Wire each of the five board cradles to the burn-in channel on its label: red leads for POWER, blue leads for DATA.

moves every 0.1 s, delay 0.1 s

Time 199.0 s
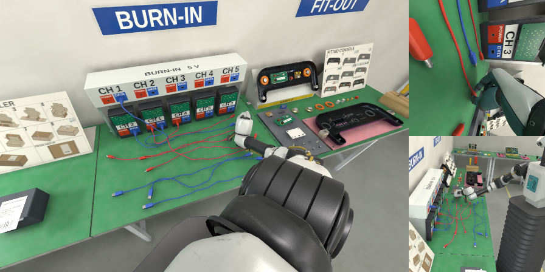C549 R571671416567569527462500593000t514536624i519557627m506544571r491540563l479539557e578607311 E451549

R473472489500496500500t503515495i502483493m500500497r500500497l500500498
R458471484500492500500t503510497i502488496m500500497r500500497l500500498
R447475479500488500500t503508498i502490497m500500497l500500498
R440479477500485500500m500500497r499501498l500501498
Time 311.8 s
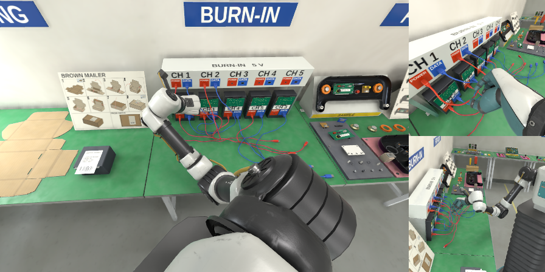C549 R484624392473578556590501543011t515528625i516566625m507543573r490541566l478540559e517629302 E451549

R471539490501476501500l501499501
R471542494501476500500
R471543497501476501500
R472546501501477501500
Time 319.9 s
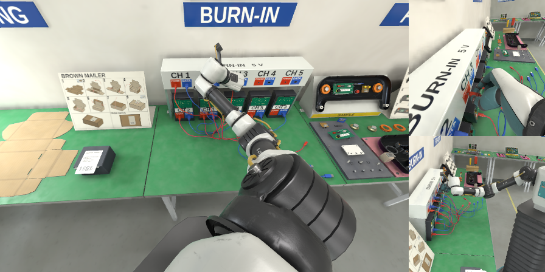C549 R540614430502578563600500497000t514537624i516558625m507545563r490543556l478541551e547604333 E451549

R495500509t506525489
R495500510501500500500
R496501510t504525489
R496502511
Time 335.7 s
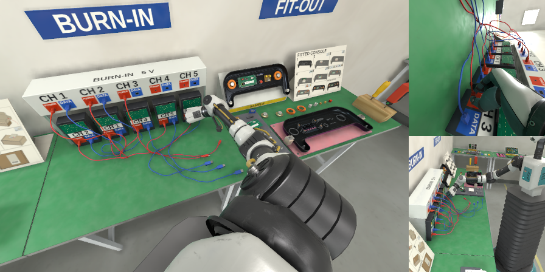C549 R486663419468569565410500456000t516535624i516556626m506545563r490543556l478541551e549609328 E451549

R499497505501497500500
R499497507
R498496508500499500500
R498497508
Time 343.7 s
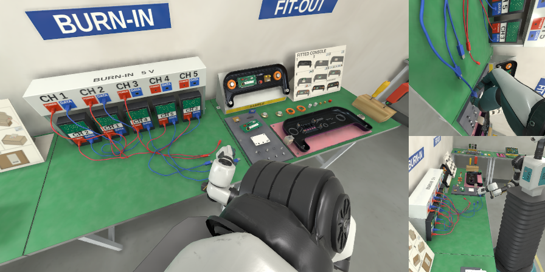C549 R536657352565572526452512587003t515534624i516560626m507544564r490541557l479541552e582620274 E451549

R472487536488485498500
R474491534490486499500t501510497i502490496
R478495528492489499500t501512497i502488496r500501499
R482496522494492500500t501513496i502487496l500501499
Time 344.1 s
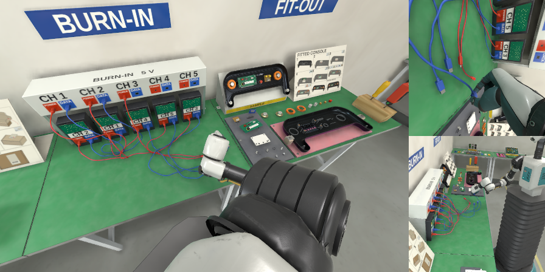C549 R527653365562574527437525574003t515534624i516559625m507545563r490542557l478541552e579618293 E451549

R488498514496496500500t502515495i502485495
Rt502509497i502490497m500501499
Rt501507498i501492497
hold
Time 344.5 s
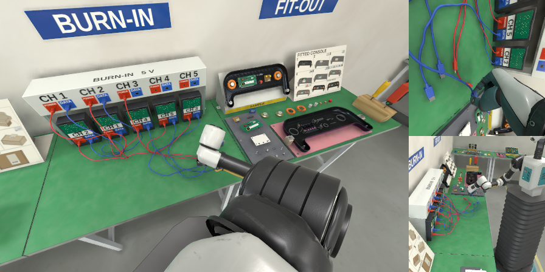C549 R524653368561575526435528570003t515534624i516559626m507545563r490543556l478542551e576618296 E451549

Rt501508498m500499501l500499501
B499500501
B491503510
B476506526
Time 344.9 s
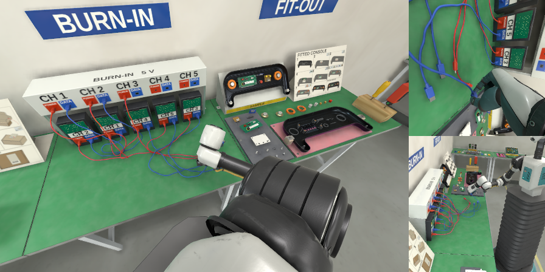C549 R524654368561575526435528570003t515534625i516559625m507544563r490543556l478541551e577618295 E451549

R500497497 B463509540
B459510544
B465508537
B479505522
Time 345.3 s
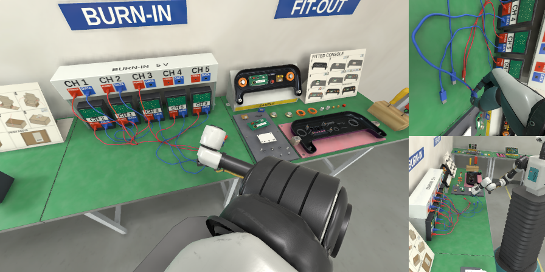C549 R524652369560575527435527570003t515534625i516559625m507544563r490543556l478541552e576618298 E451549

hold
hold
hold
hold
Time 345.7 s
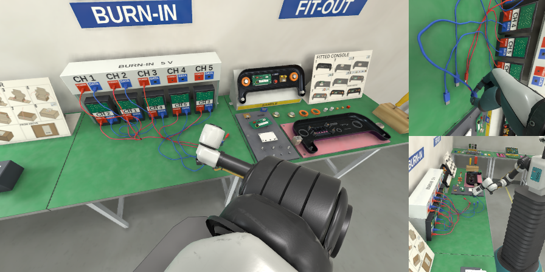C549 R524654369561575526435528570003t515534625i516559625m507544563r490543556l478541552e576619296 E451549

hold
hold
hold
hold
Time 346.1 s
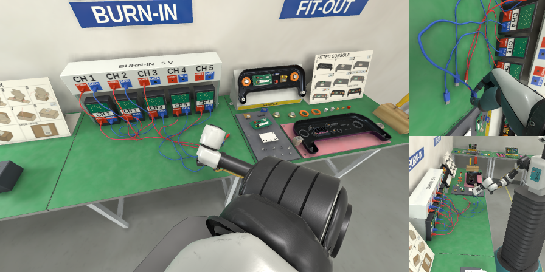C549 R524653368560575527435528570003t515534625i516559625m507544563r490543556l478541552e576618297 E451549

hold
R492493507501497501500
R486486513502493501500
R479478522502488502500
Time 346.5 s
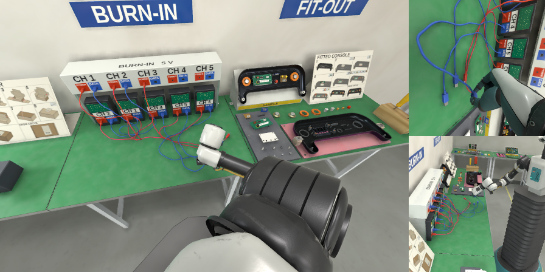C549 R522651371559575530432526568003t515534625i516559625m507544563r490543556l478541552e576617299 E451549

R475474527503484504500
R472470532504481505500t501510497
R471469533504479505500t501512496i501490497
R470469534505477505500t502513496i502488496l501501500
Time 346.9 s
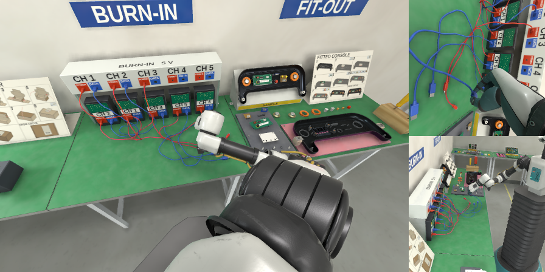C549 R511640384545576546416520550003t515534624i516559625m507544563r490543556l478541552e578607312 E451549

R471471534505477506500t502514495i503486495m500501499
R472472535505477506500t502515495i503484495
R472471536505476506500t502517494i503482494
R473472538505476506500l500500499
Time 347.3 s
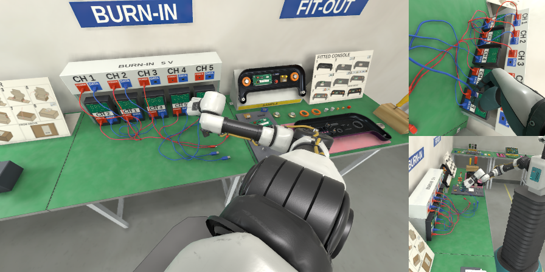C549 R499629398522575562403511522002t515535624i517559626m507545563r490543556l478542551e579593323 E451549

R474473540505477506500
R474475543505478506500
R474476544505479505500
R475478544504482505500
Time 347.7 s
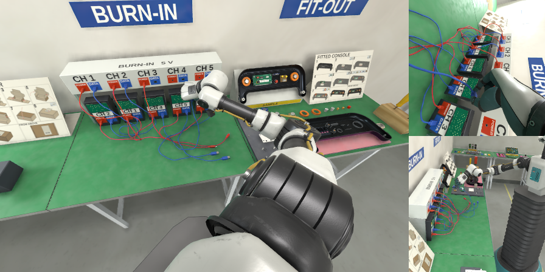C549 R488620415497572569400503493002t515535624i517559626m507545563r490543556l478542551e568596329 E451549

R479483540503486503500
R484488532502491502500
R489492524502496501500
R495496513t503514495i501485494
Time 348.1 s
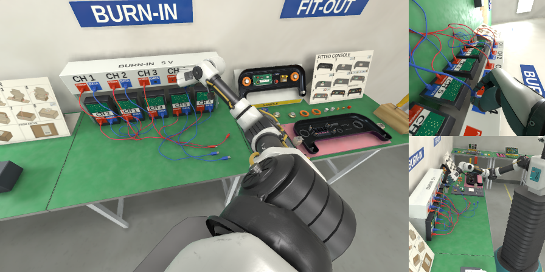C549 R481615429485570570402500479002t515535624i517559626m507545563r490543556l478542551e550599335 E451549

Rt502509497i500490496
Rt502507498i500492497
Rt502508498l500500501
Rm500499501
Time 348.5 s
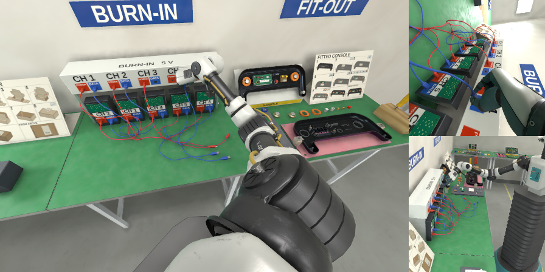C549 R481615431485570570402500479003t516534624i516559626m507545563r490543556l478542551e548599336 E451549

hold
hold
R501497497
R501497496
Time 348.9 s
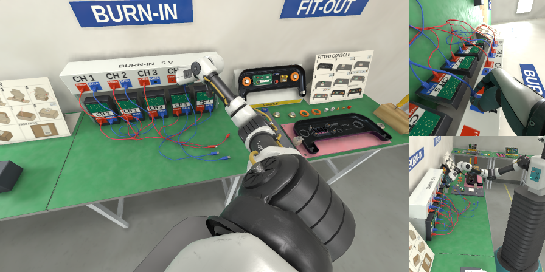C549 R481615430485570570402500480003t516534624i516559626m507544563r490543556l478542551e548599336 E451549

hold
hold
hold
R501498503499497498500t500509498r500500501
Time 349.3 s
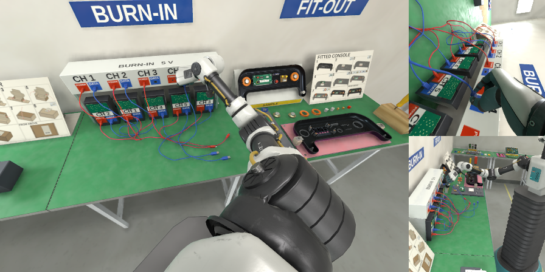C549 R481615430485570570402500480003t516534624i516559626m507544563r490543556l478542551e548599335 E451549

R501497506498494498500
R500497507499494498500
R499498505
R498498505
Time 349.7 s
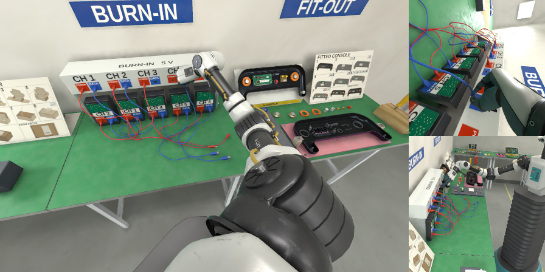C549 R481615433482571568404502473003t516534625i516559626m507544563r490543557l478542552e544597338 E451549

R499497505
R499497506500499500500
R499498505500498500500
R499498504
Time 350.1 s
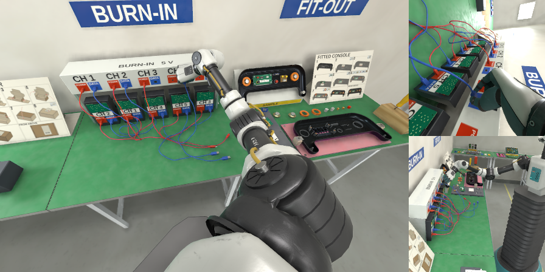C549 R481615435482571568404502472003t517534625i516559625m507544563r490543557l478542552e540595340 E451549

Rt499510497i502490497r500500499
Rt498512496i502489496
Rt498514495i502487495m499501499
Rt498515495i502485495
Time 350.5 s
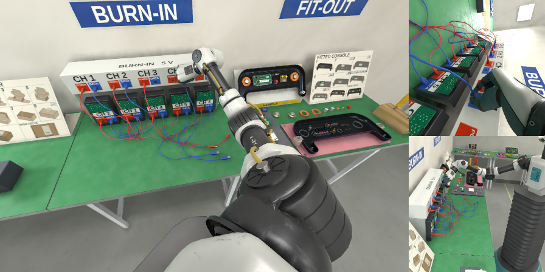C549 R481615436481571567404502471002t517535624i516559625m507545563r490543556l478542551e539595340 E451549

R499498502t500522491i504478491
R499498504500498500500t500526489i504474489
R499498506i505474488
R498498508501498500500l501500499
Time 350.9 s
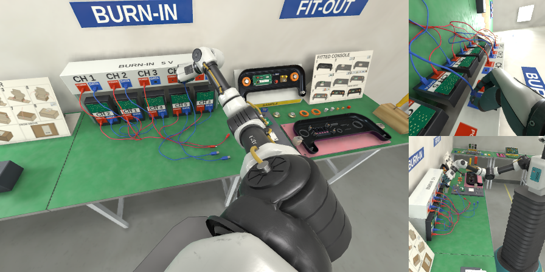C549 R481615437480572567405502469002t517536624i517559626m506545563r490543556l478542551e537593341 E451549

R498499508
R498498509
R498499510
R498500511t500525490
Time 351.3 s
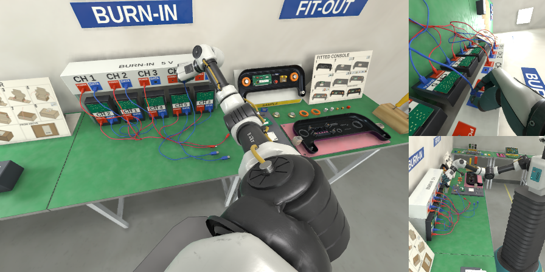C549 R480614439479572566405502468001t519536624i516559626m506545563r490543556l478542551e534592343 E451549

R498500511
hold
hold
hold
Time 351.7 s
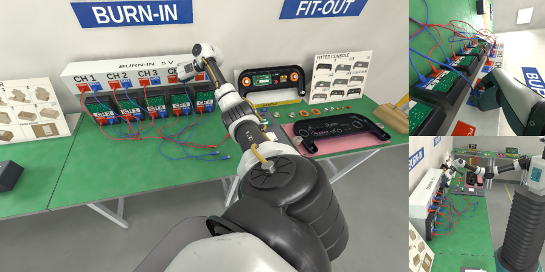C549 R480614440479572566405502468001t520536624i516559626m506545563r490543556l478542551e533591344 E451549

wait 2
R499499504t499513496i502486495
R500499502t500501500i500499500
R501500500t500498500i500502500
R501499497t500496500i499503500
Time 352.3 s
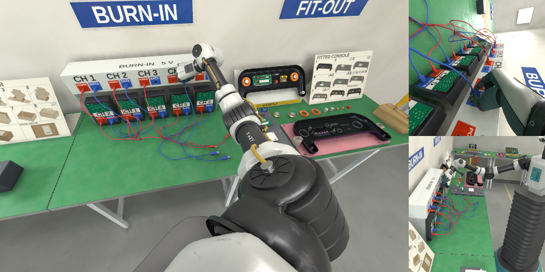C549 R481614439479571567405502468003t520535624i516562626m506545563r490543556l478542551e535592342 E451549

R502497492t498493500i499505499m500500502r500499502l500499501
R503492485t497493500m500498506r500497503l501497503
R507486474t496496500m500499504r500498506l500499504
R510483464499501499500t497498500i499500500m500499506r500499504l500499503
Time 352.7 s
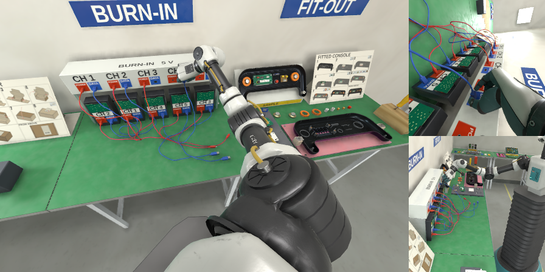C549 R482613434480571567405502469012t517528624i516567625m506544567r490540560l478540554e543594339 E451549

R512486457494505494500m500500505l500499505
R513491454489510488500m500500505r500500502
R514498454487515485500m500500502r500500502l501500504
R515503456487518484500m500500502r500500502l501500502
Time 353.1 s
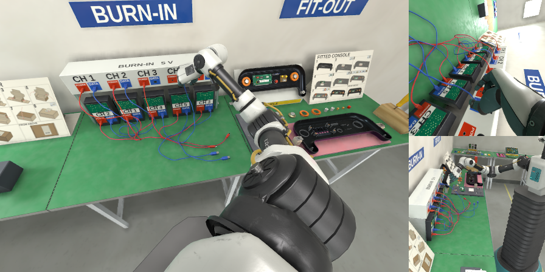C549 R487610417497580560403512480012t516527624i515567625m506543572r490540563l478539559e556594336 E451549

R516508458489520485500m500500502r500500502
R517511460491522485500r500500502
R517514461494523486500
R517516463496524487500
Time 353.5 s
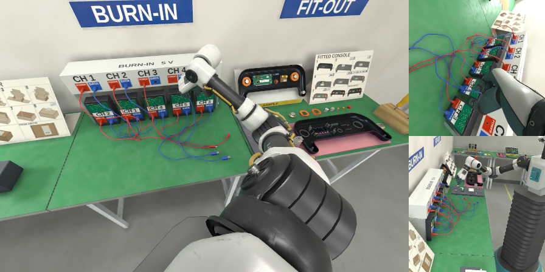C549 R495614400529584547405530505012t516527624i515567625m506543574r490540565l479539560e558599332 E451549

R517518464499525489500
R517520465501526490500
R517521466504527492500
R517523468506527494500
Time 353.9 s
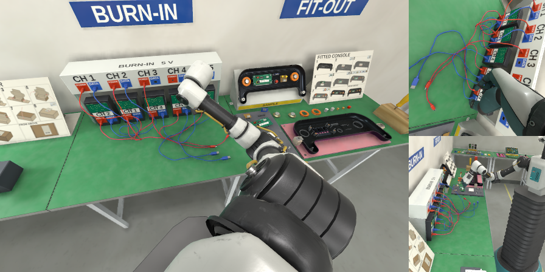C549 R503622387553578533416541537012t516527624i515567625m506543574r490540566l479539560e553612324 E451549

R517525469508526495500
R517526469510526496500
R517527470512525497500
R517529471513524499500
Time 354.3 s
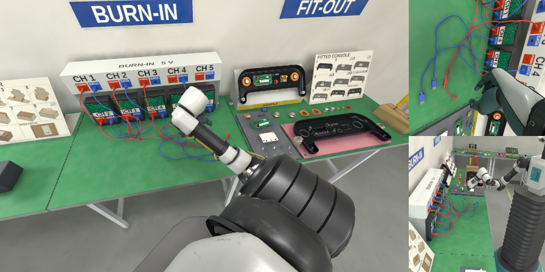C549 R511632375565572522436537568012t516527624i515567625m506543574r490540566l479539560e548626307 E451549

R518531473515523500500
R518532474516522501500
R517535476517521502500
R516537478517520503500
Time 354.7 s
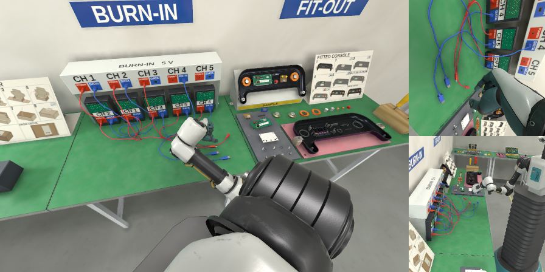C549 R518645365570570516460519590012t516527624i515567625m506543574r490540566l479539560e548634286 E451549

R514537482516517503500
R512536486513513502500
R509531492508507501500
R506525496
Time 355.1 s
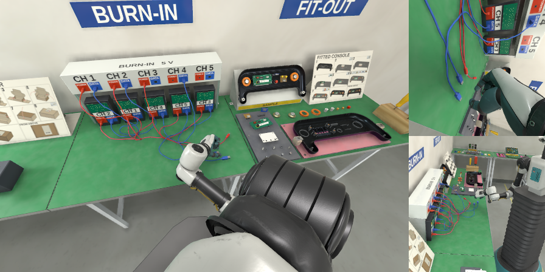C549 R523660359570569516477501597012t516527624i515567625m506543574r490540566l479539560e550635273 E451549

R502514499
R500505499
hold
hold
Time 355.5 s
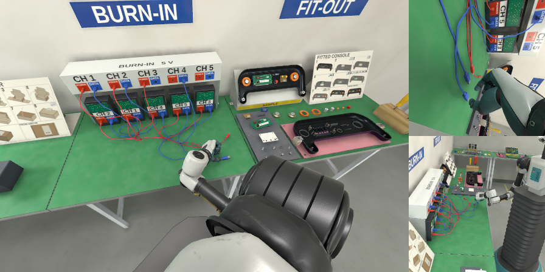C549 R524664359570569516477500597012t516527624i515567625m506543574r490540566l479539560e551635272 E451549

hold
hold
R499499501
hold
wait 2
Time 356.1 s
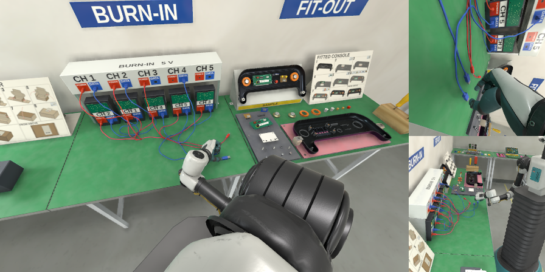C549 R524664359570569516477500597012t516527624i515567625m506543574r490540566l479539560e551635272 E451549

R502502500
R507506501501501500500
R510511502
R511513503
R509513502
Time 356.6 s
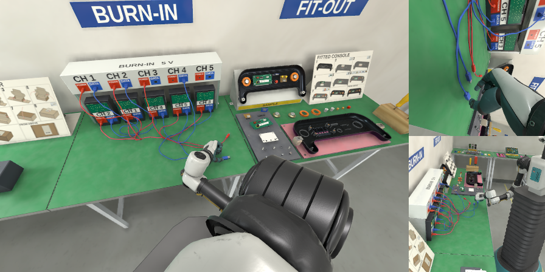C549 R527667360570569516478500598012t516527624i515567625m506543574r490540566l479539560e555634273 E451549

R507511501t499504500i500495500
R504508500
R502506500t500504500i501495500
Rt500504500i501495500
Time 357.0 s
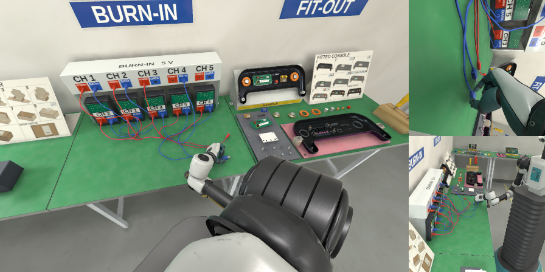C549 R530672360570569516478500598007t515531624i515562625m506543574r490540566l479539560e557634273 E451549

Ri501495500
Rt500504500i500498500
Rt500502499i500495498
Rt501509497i502489496m500500498r500500498l500501498
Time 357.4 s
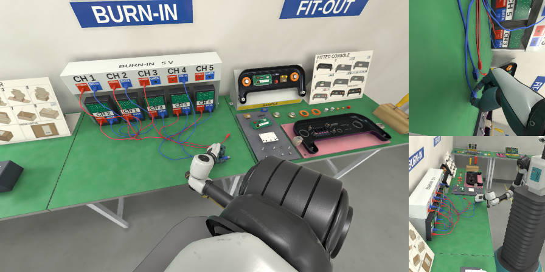C549 R530672361570569516478499598004t515533624i515560626m506543574r490540566l479539560e557634273 E451549

Rt502514495i503484494m500500497r500500497l501500497
Rt502515495i503484494m500500497r500500497l501500497
Rt502515495i503483494m500500497r500500497l501500497
R499495500m500500497r500500497
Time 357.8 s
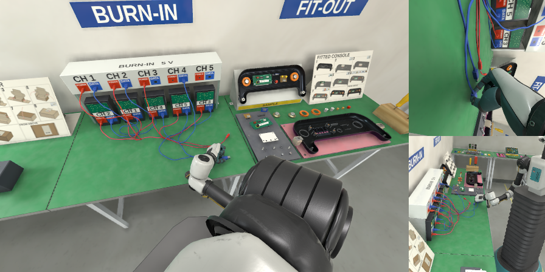C549 R530672361570569516478499598002t515535624i516559625m506544571r490540562l479539556e557634273 E451549

R498487503m500500497r500500497l500500498
R494475507500497500500t501512496i502486495m500500497r500500497l500500498
R488465511500493500500t501507498i501491497m500500497l500500498
R481458514500488500500t501506499i501493498m500500497r500501498l500501498
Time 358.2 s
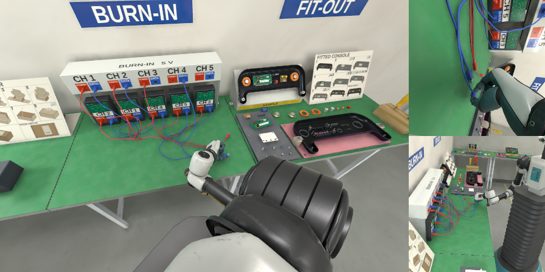C549 R528664363570569519474500597002t515534624i516559625m506544567r491540558l479539553e558633276 E451549

R474455516500484500500m500500497
R469455518500480500500t501507498m500501498r499501499l500501499
R465458518500478500500i500493498r499502499l500501499
R463462518500477500500t501508497i500492497
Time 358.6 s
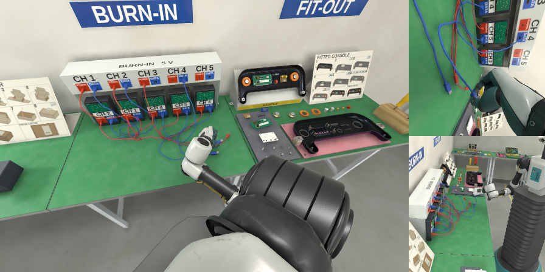C549 R517647371563569535451500587003t515533624i516559626m506545564r490541557l479541552e556633283 E451549

R462466519500476500500t501510497i501490497m500500499l500501499
R461468519500476500500t501511497i502489496r500501499
R461471519500476500500t501513496i502487495
R461473520500476500500t502514495i503486494
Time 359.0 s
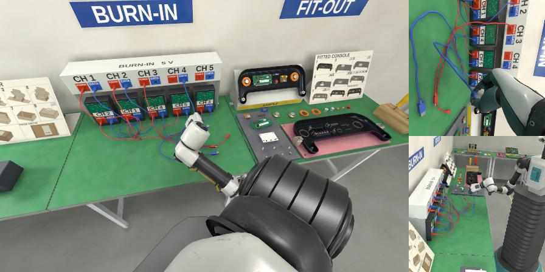C549 R501635379549569553426501567003t515533624i516558625m507545563r490543556l478542551e551632292 E451549

R461474521500476501500t502516494i503485494
R461476521500476501500
R461478522500476501500t502516495
R460479524500476500500
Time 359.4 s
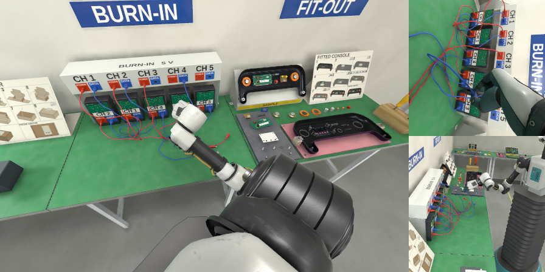C549 R485626388528570566408500539002t515534624i517558625m507545563r490543556l478542551e546628304 E451549

R460480527501476500500
R460482529500477500500
R460483531500477501500
R460484534500477501500
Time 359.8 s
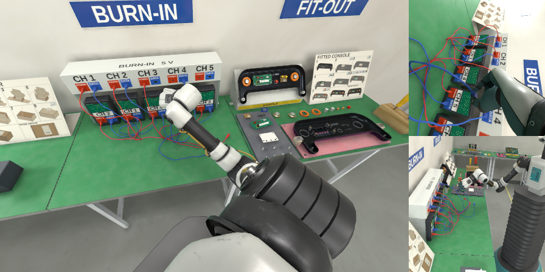C549 R468619400507569572400501508002t515534624i517558625m507545563r490543556l478542551e538622316 E451549

R461486538500478501500
R464488540500482500500
R467491539500486500500
R474494534500492501500
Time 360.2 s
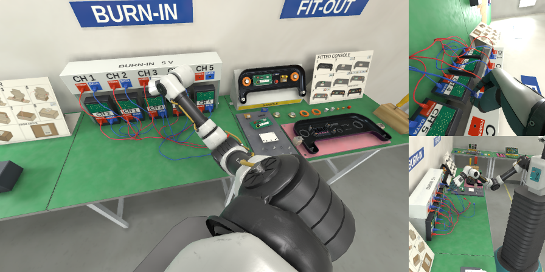C549 R453615415488569571401501483002t515534624i517558625m507545563r490543556l478542551e522611327 E451549

R482497525500496501500
R490498516
hold
Rt503511497i501490497
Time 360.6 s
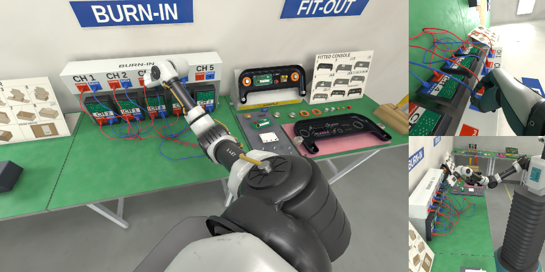C549 R448614423485569570402500479002t515534624i517558625m507545563r490543556l478542551e515605331 E451549

R500499498t502506498i499494498
Ri500494498
hold
hold
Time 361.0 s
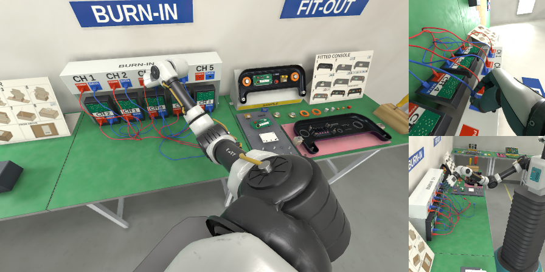C549 R448614423485569571402500479003t516533624i516559625m507545563r490543556l478542551e514605331 E451549

R501498503498497499500
R501498507496494498500
R500497508
R499498506498497500500
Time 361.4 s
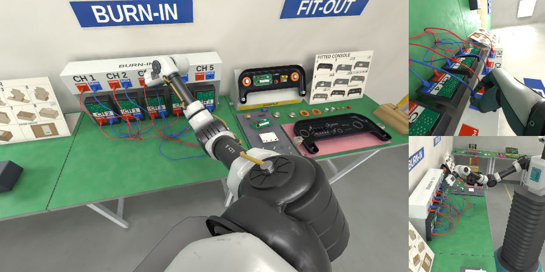C549 R448615426483572567403501474003t516533624i516559625m507545563r490543556l478542551e513601334 E451549

R499498505
R499497505
R499498505500499500500
R499498505501498500500
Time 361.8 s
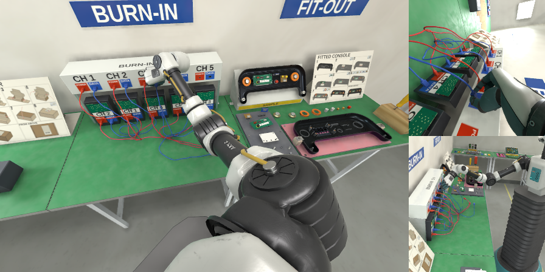C549 R447615428481573566404500473003t518534624i516559625m507545563r490543556l478542551e511598336 E451549

R500498505t498508498i501491497
Rt497509498i502489497
Rt496509497i502486495
R501498503t496510497i503484495
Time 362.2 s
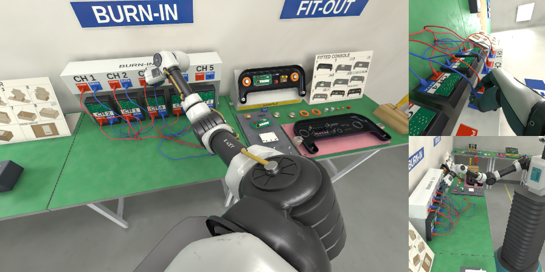C549 R447615429480572566404500471002t519536623i516561626m507545563r490543556l478542551e511597337 E451549

Rt496511496i503482493
R502498504t496519493i504474489
R503498506500498500500t497521492i504472488
R503498508i504472487
